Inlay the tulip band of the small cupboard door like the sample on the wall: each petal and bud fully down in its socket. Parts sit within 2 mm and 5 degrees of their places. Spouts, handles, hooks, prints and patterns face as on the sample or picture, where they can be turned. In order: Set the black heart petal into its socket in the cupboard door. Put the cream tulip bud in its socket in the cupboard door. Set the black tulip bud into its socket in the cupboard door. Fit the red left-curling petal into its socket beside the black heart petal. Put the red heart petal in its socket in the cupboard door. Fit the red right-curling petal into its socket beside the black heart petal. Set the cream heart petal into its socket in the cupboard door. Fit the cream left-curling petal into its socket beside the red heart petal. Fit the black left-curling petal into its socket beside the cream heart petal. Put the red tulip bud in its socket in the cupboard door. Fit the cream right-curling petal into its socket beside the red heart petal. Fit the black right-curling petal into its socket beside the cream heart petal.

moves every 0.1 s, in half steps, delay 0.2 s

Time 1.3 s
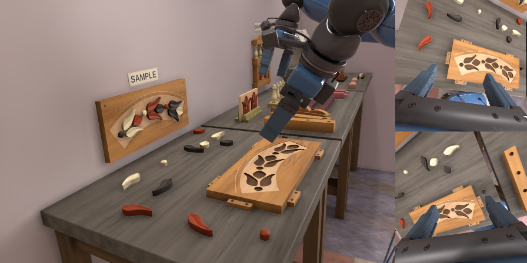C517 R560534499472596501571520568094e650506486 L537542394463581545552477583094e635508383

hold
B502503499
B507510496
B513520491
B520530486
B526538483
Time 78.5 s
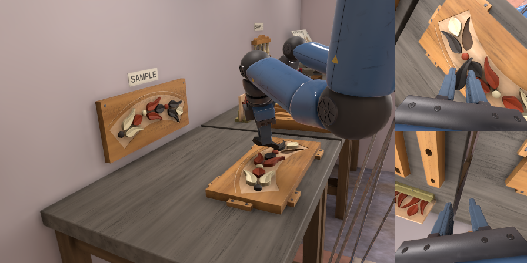C517 R561566528470587538478533408033e621529441 L549574462519592535512533406024e558528366

R507496527502512500500 L543510511485476475500
R504496514 L542508512483478478500
L537508510484480482500
L531508509484482486500
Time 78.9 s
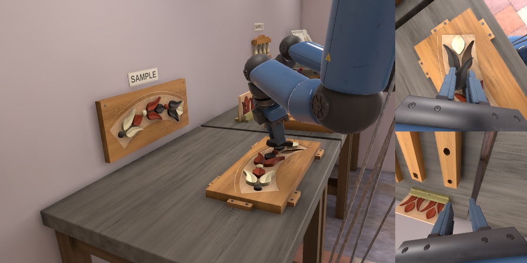C517 R563565537474587543468534412033e618529444 L558576465531591529535518408024e557527371

L525508507487486487500
L519506506491490491500
L512504503493494493500
L506502501496496496500
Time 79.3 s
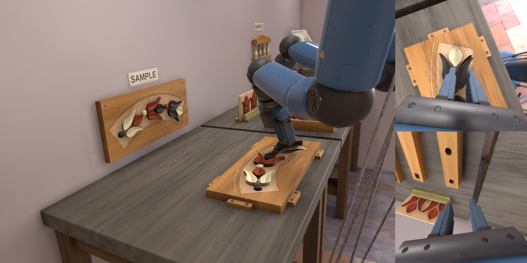C517 R563565537474587543468534412033e618529444 L565578467537590523548503412024e557526375

hold
hold
hold
L498508498
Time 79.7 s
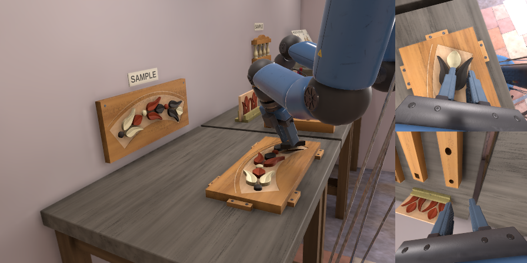C517 R563565537474587543469534412033e618529444 L566578467538590522550500413024e557526376

L498514498
L500514498
L500512500
L500510500
hold
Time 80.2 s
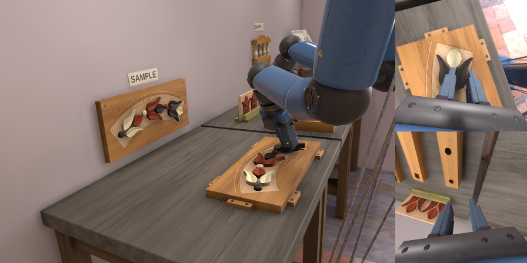C517 R563565537474587543469534412033e618529444 L566581467538590522550500413024e557526375

L500502500
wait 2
L500502500500500502510
L500502500500500502509
hold
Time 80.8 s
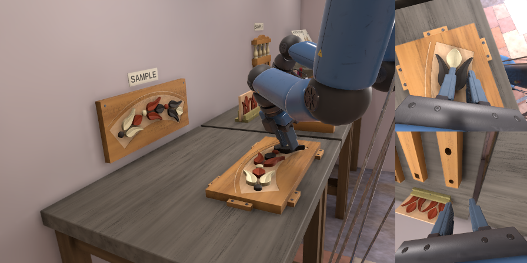C517 R563565537474587543469535412033e618529444 L566582467538590522550500413024e557526376

hold
hold
hold
hold
hold
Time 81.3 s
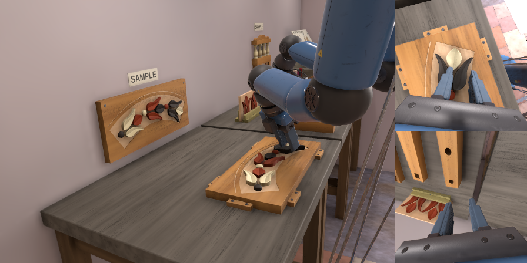C517 R563565537474587543469534412033e618529444 L566582467538590522550501413033e557526375

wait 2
L500490500
L504482498
L516486484
L529496473
L524506479
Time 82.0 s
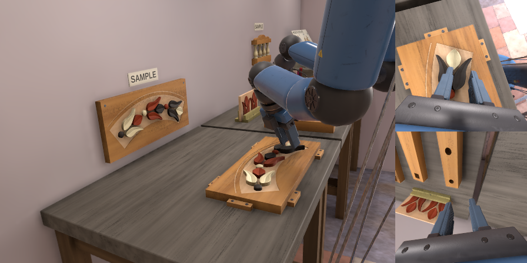C517 R563565537474587543469534412033e618529444 L567580466538590522550501413033e558527374

L509514493
L502520500
R500500502 L502520502
L502520502
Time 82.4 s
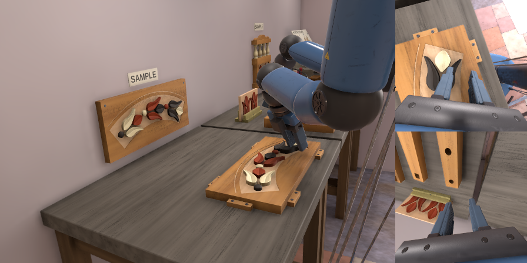C517 R563564536474587543469535412033e618529444 L570582463538590523550501413033e559527371

L502516502
L502500502
L498482500
L473470491500494502500
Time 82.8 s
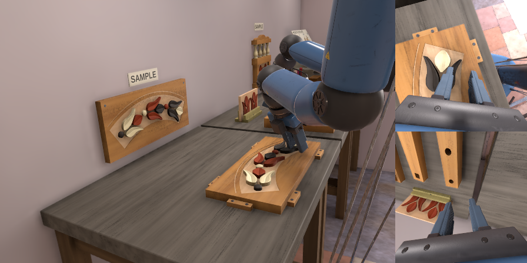C517 R563564536474587543469535412033e618529444 L570582463537590523550501413033e559527371

L443470474505484506500
L419482461507478509500
L402492452507474513500
L396492451508472515500
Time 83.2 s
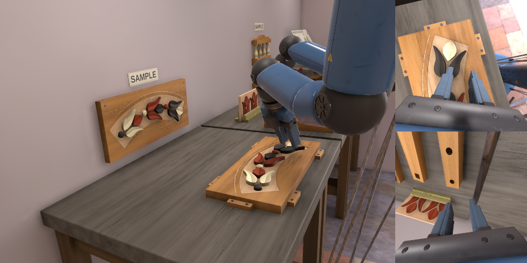C517 R563565537474587543469534412033e618529444 L559577459531591529558506419033e559528364

L394488453508472517500
L394484455508472517500
L394484453506472517500
L392484451504472520500
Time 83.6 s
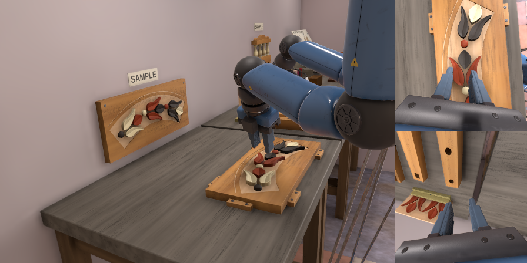C517 R563565537474587543469534412033e618529444 L537574448514591539572517433033e561529353

L392482449502472520500
L392482449502472520500
L392484449500472520500
L392484447498472520500
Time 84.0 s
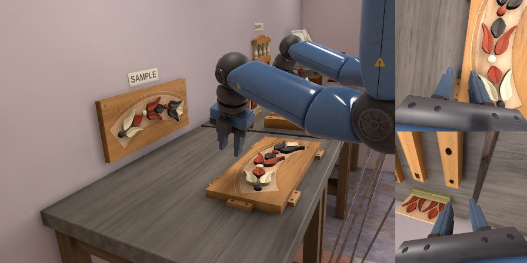C517 R563565537474587543469534412033e618529444 L513570437493590542582530450033e565529349

L392482447496470521500
L392482447496470521500
L396482449496474519500
L417486459496478515500
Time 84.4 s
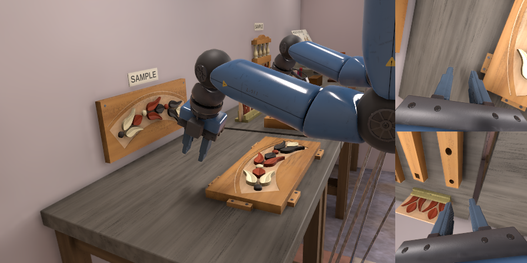C517 R563565537474587543469534412033e618529444 L490567425472589536585541468033e565529350

L440490470497484512500
L468494485499492506500
L489498495498496502500
hold
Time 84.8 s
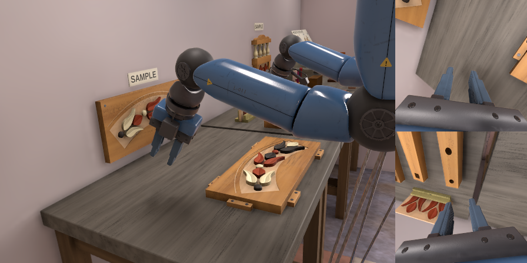C517 R563565537474587543469534412033e618529444 L477565418461587531585547477033e563529353

hold
hold
hold
hold
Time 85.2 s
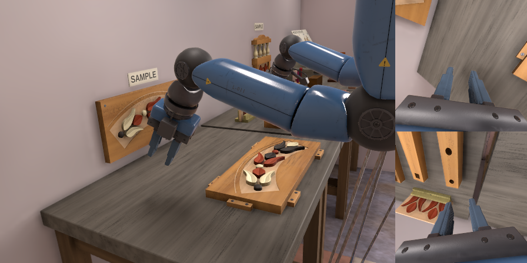C517 R563565537474587543469534412033e618529444 L477565418460587530585547477033e562529353

hold
hold
hold
hold
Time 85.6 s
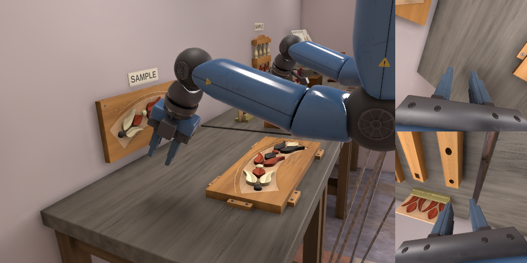C517 R563565537474587543469534412033e618529444 L477565418460587530585547477033e562529353

hold
hold
hold
hold
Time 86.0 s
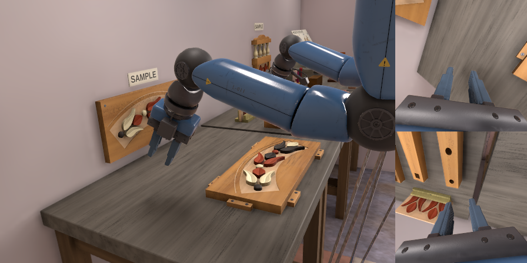C517 R563565537474587543469534412033e618529444 L477565418460587530585547477033e562529353

done
